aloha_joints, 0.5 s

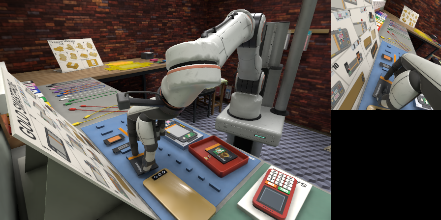R joints -2 43 59 -71 110 89, 734 -124 31, 13 -6 -99, -43 -90 0, 30, tips 21 31 176, 21 103 178, 9 62 96, -14 57 86, -30 57 77. Torso joints 369. Base. Camera 1014 154 344, -75 -52 -41, -57 82 -1
[-0.030, 0.751, 1.037, -1.241, 1.913, 1.547, 0.22, 0.021, 0.031, 0.176, 0.021, 0.103, 0.178, 0.009, 0.062, 0.096, -0.014, 0.057, 0.086, -0.030, 0.057, 0.077, 0.369, 0.000, 0.000, 0.000]

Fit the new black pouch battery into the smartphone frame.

[-0.030, 0.583, 1.255, -1.207, 1.819, 1.582, 0.11, 0.022, 0.043, 0.174, 0.023, 0.091, 0.176, 0.009, 0.064, 0.090, -0.014, 0.060, 0.080, -0.030, 0.059, 0.072, 0.369, 0.000, 0.000, 0.000]
